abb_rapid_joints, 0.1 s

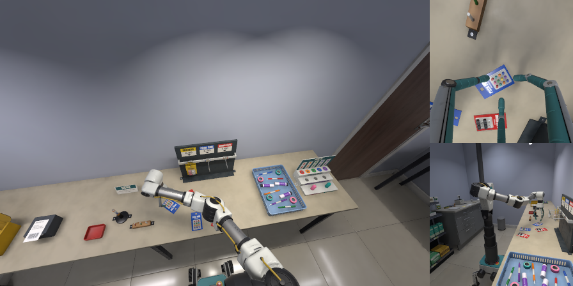R joints 67 -18 -73 57 57 -97 80, 566 250 60, 0 0 -100, 98 -18 0, 64, tips 0 -39 199, 33 19 199, -33 19 199. Torso joints 414. Base. Camera 67 -13 1100, 69 -11 -72, -15 -99 0
MoveAbsJ [66.8,-18.4,-72.7,56.9,57.2,-96.8,80.0], vmax, fine, tool0;
g_MoveTo 64.4;
Set_thumb [0.0,-38.6,199.1];
Set_index [33.4,19.4,199.3];
Set_middle [-33.3,19.5,199.4];
Set_torso [413.6];
Set_base [0.0,0.0,0.0];

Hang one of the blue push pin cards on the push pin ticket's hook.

MoveAbsJ [65.4,-17.9,-73.5,57.0,56.4,-95.7,79.9], vmax, fine, tool0;
g_MoveTo 64.5;
Set_thumb [0.0,-38.1,199.1];
Set_index [33.7,19.5,199.4];
Set_middle [-33.3,19.0,199.5];
Set_base [0.0,-0.2,0.0];
